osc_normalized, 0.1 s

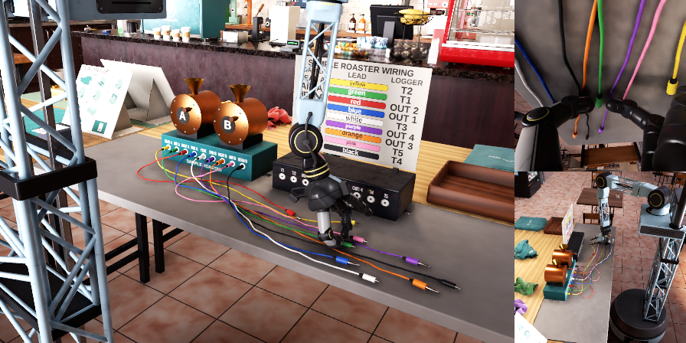R 503 -370 16, 13 -39 -91, 99 14 8, 17, tips 0 -21 158, 30 125 157, 0 19 160, -30 124 157. Base. Camera -430 -819 586, 73 57 -36, 62 -78 3

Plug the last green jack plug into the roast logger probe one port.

[-0.002, -0.001, -0.006, 0.000, 0.000, 0.000, 0.78, 0.000, 0.000, 0.000, 0.000, 0.000, 0.000, 0.000, 0.000, 0.000, 0.000, 0.000, 0.000, 0.000, 0.000, 0.000]
